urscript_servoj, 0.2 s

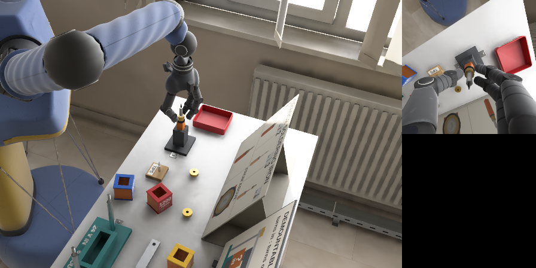R joints -30 132 45 131 -70 30 133, 557 -306 139, -1 -1 -100, 87 50 -1, 24, tips 0 -24 176, 15 22 177, -15 22 178. Torso joints 492. Camera 409 -1487 1182, 13 71 -69, 99 -13 5
servoj([-0.5228, 2.3053, 0.7867, 2.2842, -1.2252, 0.5321, 2.3204])
rq_move(215)
set_thumb([0.000, -0.024, 0.176])
set_index([0.015, 0.022, 0.177])
set_middle([-0.015, 0.022, 0.178])
set_torso([0.492])

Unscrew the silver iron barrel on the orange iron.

servoj([-0.5409, 2.3010, 0.8120, 2.2842, -1.2439, 0.5294, 2.7415])
set_index([0.015, 0.023, 0.177])
set_middle([-0.015, 0.023, 0.178])
